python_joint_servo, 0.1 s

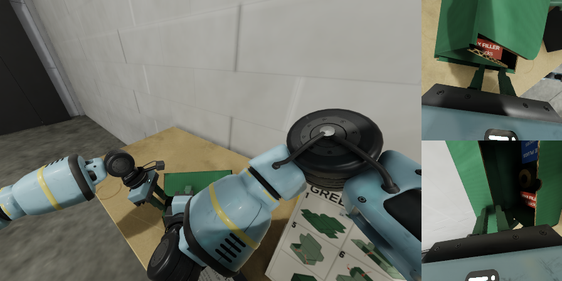R joints 133 -10 -123 110 -149 95 43, 510 69 950, 95 4 -30, -30 -1 -95, 18. L joints 102 47 -81 96 96 -69 -43, 538 172 870, 3 -44 -90, -100 -4 -2, 30. Torso joints 398. Base. Camera 205 -1 1326, 86 0 -51, 0 -100 0
right.servo_j([2.325, -0.167, -2.153, 1.920, -2.602, 1.652, 0.749])
right.gripper.move(0.018)
left.servo_j([1.777, 0.817, -1.406, 1.676, 1.675, -1.196, -0.742])
left.gripper.move(0.030)
torso.move(0.398)
base.move(0.000, 0.000, 0.000)

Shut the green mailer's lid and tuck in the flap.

right.servo_j([2.320, -0.156, -2.139, 1.916, -2.571, 1.623, 0.726])
right.gripper.move(0.015)
left.servo_j([1.769, 0.809, -1.419, 1.666, 1.666, -1.201, -0.747])
